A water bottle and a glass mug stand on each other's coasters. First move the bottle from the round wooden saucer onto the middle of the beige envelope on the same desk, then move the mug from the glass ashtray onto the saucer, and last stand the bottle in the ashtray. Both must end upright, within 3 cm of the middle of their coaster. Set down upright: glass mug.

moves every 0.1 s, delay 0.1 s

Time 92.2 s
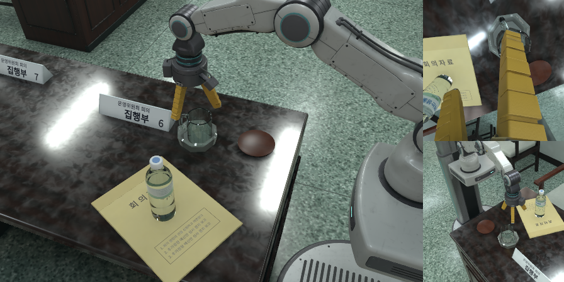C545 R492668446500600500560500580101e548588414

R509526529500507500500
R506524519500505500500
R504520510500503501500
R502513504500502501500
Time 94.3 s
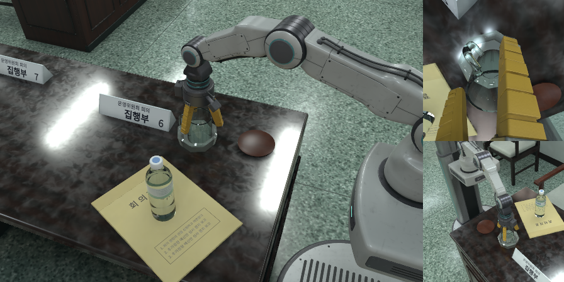C545 R495692455500600500567500574091e546604422

hold
hold
hold
hold
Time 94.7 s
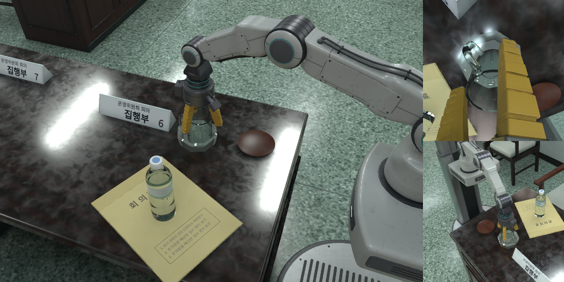C545 R495692455500600500567500574080e546604422

hold
hold
hold
hold
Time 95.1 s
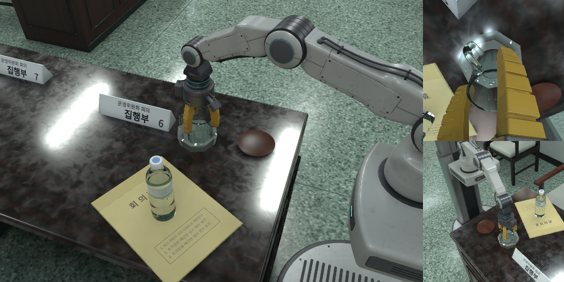C545 R495692455500600500567500574072e546604422

R501498500
R501493500
R501486500
R500479500
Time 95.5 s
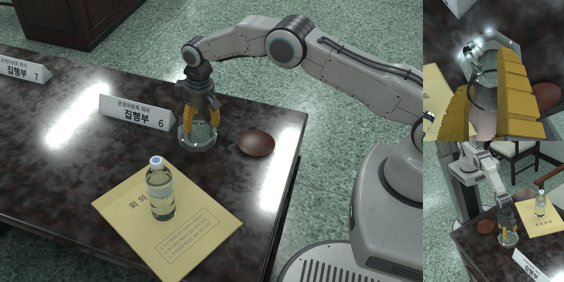C545 R495691455500600500567500574072e546603421

R500477500
R500479500
R500485500
R500492501
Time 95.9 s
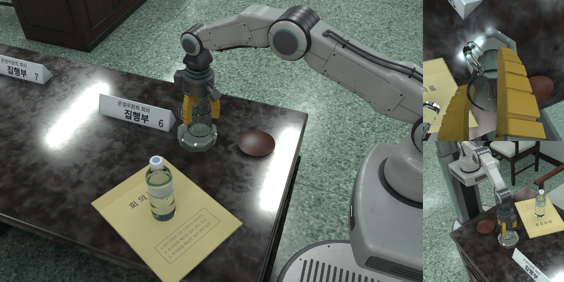C545 R495682455500600500567500574072e547598421

hold
hold
hold
R510497499
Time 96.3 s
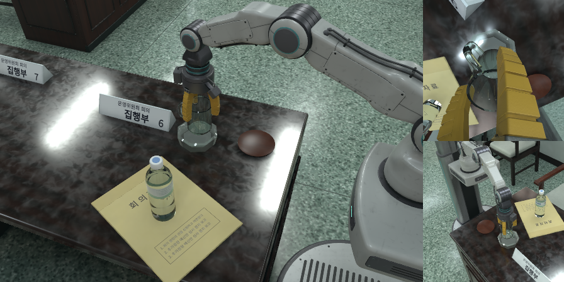C545 R495681455500600500567500574072e547598421

R521495498
R534495497
R544499495
R550501494
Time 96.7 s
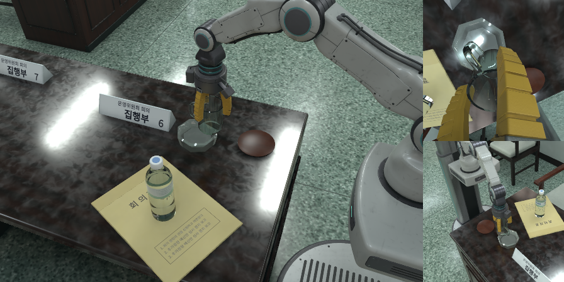C545 R509680454500600500567500574072e554584421

R552502494
R550504494
R546507494
R537513496
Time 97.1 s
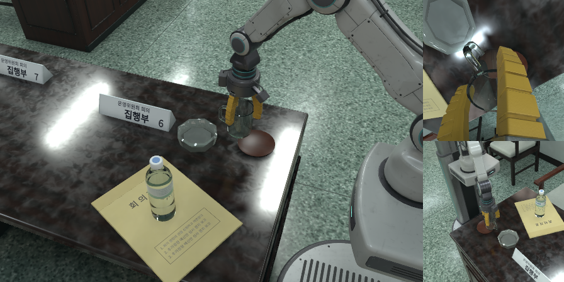C545 R530683452500600500567500574072e564572422

R528518497
R517520498
R509519499
R503515499
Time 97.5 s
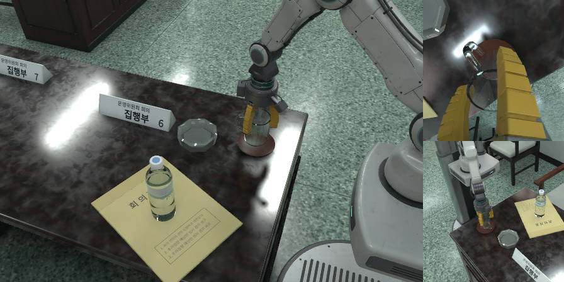C545 R539691451500600500567500574072e565575425

R501509500
R500504500
hold
hold
R500499500
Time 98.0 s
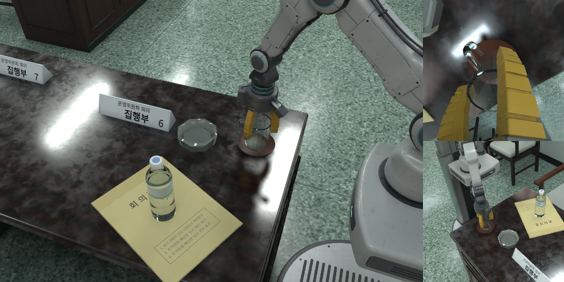C545 R539694451500600500567500574072e564576426

hold
hold
hold
R500500500500500500511
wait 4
